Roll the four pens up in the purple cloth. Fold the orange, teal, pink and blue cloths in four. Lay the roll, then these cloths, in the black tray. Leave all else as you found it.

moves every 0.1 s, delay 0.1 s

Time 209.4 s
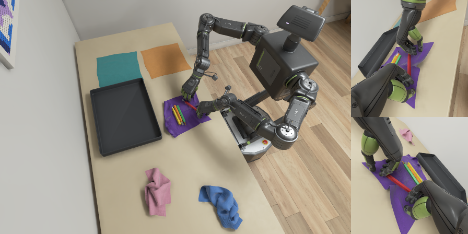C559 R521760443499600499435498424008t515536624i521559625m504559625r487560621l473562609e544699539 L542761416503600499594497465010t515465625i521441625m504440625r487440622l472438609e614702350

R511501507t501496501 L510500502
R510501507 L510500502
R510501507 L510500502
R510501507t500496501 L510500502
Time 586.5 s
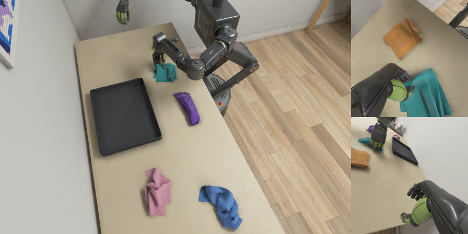C559 R407736595497598483483483403050t515514624i521579625m504579625r487580622l473582609e476697663 L478757505516588456530453417001t516458623i521442625m504443625r487447621l473445609e525704448

L498503509
L499501505499500500500
L500500502
hold
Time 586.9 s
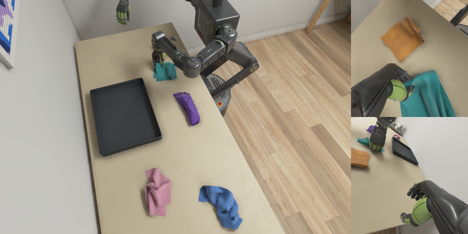C559 R407736595497598483483483403050t515514624i521579625m504579625r487580622l473582609e476697663 L477758508517587453529450418001t516458623i521442625m504443625r487447621l473445609e520704451

hold
L501499500501500500500t501487495
L501499501503500501500t500488496i499509497
L500499502506500502500t500493497i500507498m500503499r500499500l499499500
L500498502507500503500t499502500i500501499m500499500r500494500l499494500
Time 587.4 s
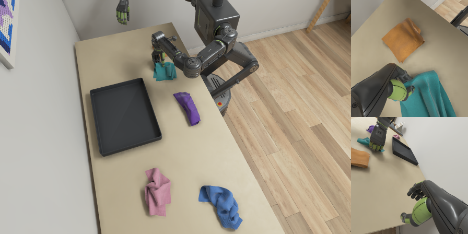C559 R407736595497598483483483403050t515514624i521579625m504579625r487580622l473582609e476697663 L477758509516588456530453417001t516458623i521442625m504443625r487447621l473445609e520705451

L500498501508500503500t499509501i500497500m500496500r500491500l499492500e509501492
Re501498500 L500499502508500503500t499512501i500494500m500494500r500491500l500494500
L500499502508500503500t499511502i500494501r500494500l501494500
L500498502508500504500i500495500m500495500r500495500l501494500
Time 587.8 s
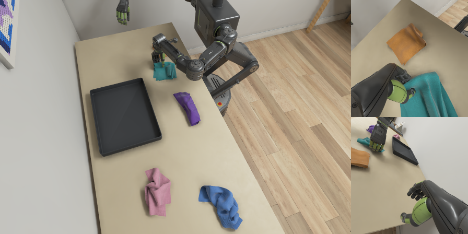C559 R407736595497598483483483403050t515514624i521579625m504579625r487580622l473582609e476697663 L476758511512593466531464412014t515467624i521438625m504438625r487438621l472438609e524706448

L501499501508500503500t500503500
L500498502509500503500t500503500i500496500m500496500r500496500l500495500
L500499502510500504500
L500499502511500505500t500504500i500496500m500497500r500496500l500496500
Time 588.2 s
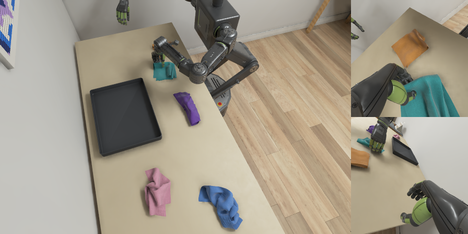C559 R407736595497598483483483403050t515514624i521579625m504579625r487580622l473582609e476697663 L475758512508597479533478408024t515473624i521434625m504433625r487433621l473431609e528709445

L500498502511500504500i500498500
L500498502510500504500t500503500i500498500m500497500r500497500l500497500
L500499502508500504500
L500499502507500503500i500498500
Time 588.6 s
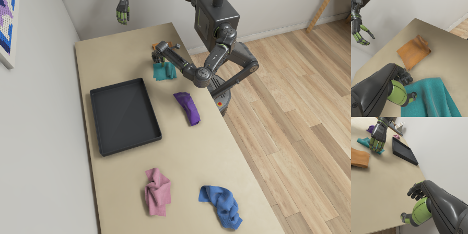C559 R407736595497598483483483403050t515514624i521579625m504579625r487580622l473582609e476697663 L475758514502600494533494406030t515476624i521431625m504430625r487430621l473428609e533713442

L500497503506500502500
L499497504504500501500
L499496504503500501500
L499495504503500501500t500501500m500499500r500499500
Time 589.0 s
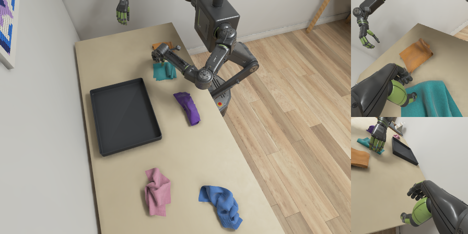C559 R407736595497598483483483403050t515514624i521579625m504579625r487580622l473582609e476697663 L474757516499600503533503406032t515477625i521429625m504429625r487429621l473427609e535716441

L500494503
L500493502501500501500t500502500i500498500m500498500r500498500l500498500
L501489500
L502486498499500500500t500504500i500497500m500497500r500497500l500496500
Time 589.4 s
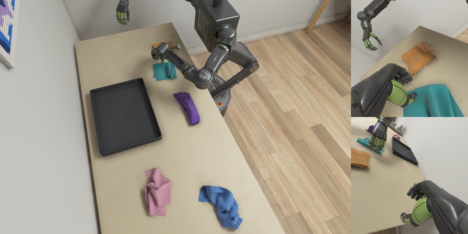C559 R407736595497598483483483403050t515514624i521579625m504579625r487580622l473582609e476697663 L473755517498600505533505406035t515478624i521428625m504428625r487428622l473426609e535716441

L503485495498500499500
L504485493498500499500t500504500i500497500m500497500r500496500l500496500
L504485491498500499500
L505485489497499499500t501503500i500497500m500497500r500497500l500497500
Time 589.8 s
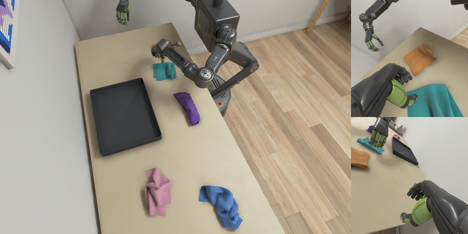C559 R407736595497598483483483403050t515514624i521579625m504579625r487580622l473582609e476697663 L474748515499600502533502406042t514482624i521425625m504425625r487424622l473422609e535712441

L506485485497495499500
L507486482498491499500t500502500i500498500m500498500r500498500l500498500
L507488481499488500500
L506490482500486500500t500501500i500498500m500499500
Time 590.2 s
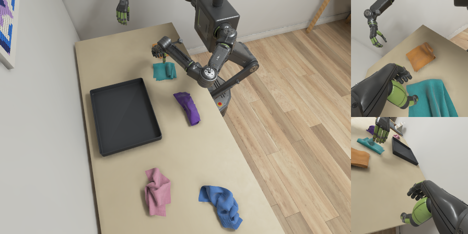C559 R407736595497598483483483403050t515514624i521579625m504579625r487580622l473582609e476697663 L477743508501600498542498409047t515484624i521422625m504422625r487421622l473419610e539709439

L506492484500485500500t500501500i500499500
L505493485500485500500i500499500m500499500r500499500e519492492
L505494485500484500500
L505495485500484500500
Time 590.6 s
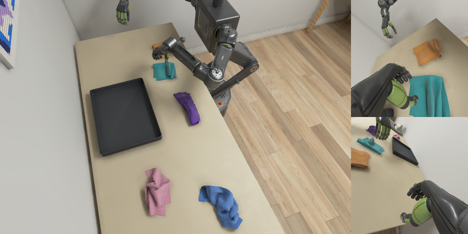C559 R407736595497598483483483403050t515514624i521579625m504579625r487580622l473582609e476697663 L478740501501600499562498421049t515485624i521421625m504421625r487421621l473419610e547706435

L506497486501485500500
L505498486501485501500
L504498489501488501500
L504498492501492500500
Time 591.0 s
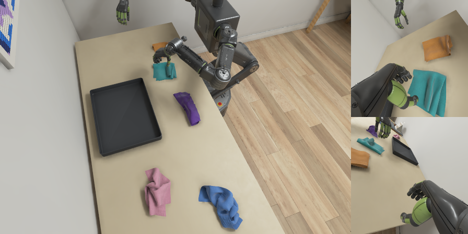C559 R407736595497598483483483403050t515514624i521579625m504579625r487580622l473582609e476697663 L480739495500600500578500438049t515485624i521421625m504421625r487420621l473419610e555705433

L502499496500495500500
L501499499
hold
hold
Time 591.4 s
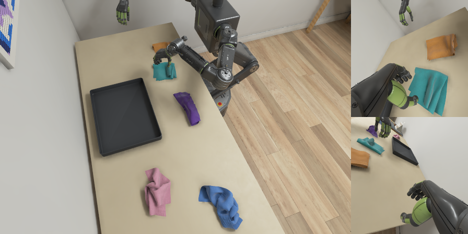C559 R407736595497598483483483403050t515514624i521579625m504579625r487580622l473582609e476697663 L481738494500600500582500443049t515485624i521421625m504421625r487420621l473419610e557704432

B500501500
B500505500
B500511500
B500517500
B500522500
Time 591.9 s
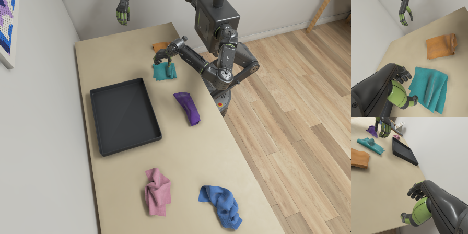C559 R408736593497598483483482403050t515514624i521579625m504579625r487580622l473582609e476697661 L481738492500600500582500442049t515485624i521421625m504421625r487420621l473419610e558704430

B500527500
B500532500
B500537499
B500542499
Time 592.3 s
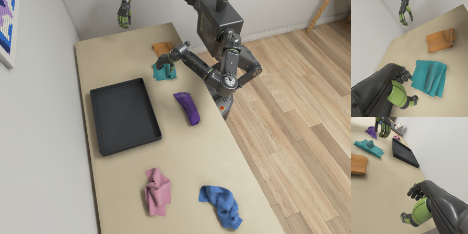C559 R412736580497598483483483403050t515514624i521579625m504579625r487580622l473582609e482697647 L486738479500600500582500442049t515485624i521421625m504421625r487420621l473419610e563704415

B500547500
B500551500
B500555500
B500558499
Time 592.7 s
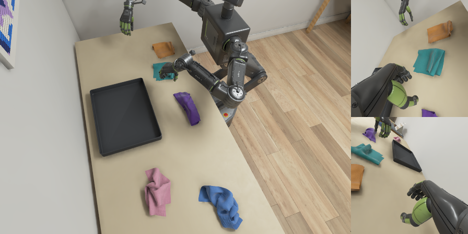C559 R420736561497598483482483403050t515514624i521579625m504579625r487580622l473582609e489697626 L493738459500600500582500442049t515485624i521421625m504421625r487420621l473419610e571704395

B500562499
B500565499
B500568500
B499569500
